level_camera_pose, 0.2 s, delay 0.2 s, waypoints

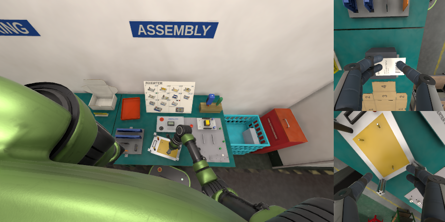R 52 927 201, 0 100 -2, 71 2 71, 74, tips 0 -46 146, 12 45 147, -12 45 147. L -556 865 249, 0 100 0, -14 0 -99, 29, tips 0 24 145, 12 -22 146, -12 -22 146. Base. Camera 1015, 0 87 49, 100 0 0
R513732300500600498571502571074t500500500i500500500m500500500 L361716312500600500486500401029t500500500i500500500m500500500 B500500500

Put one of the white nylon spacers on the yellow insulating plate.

R526729295499600499598501517039t500519500i500481500m500481500 L361716312501600501486501401030i500499501m500499501
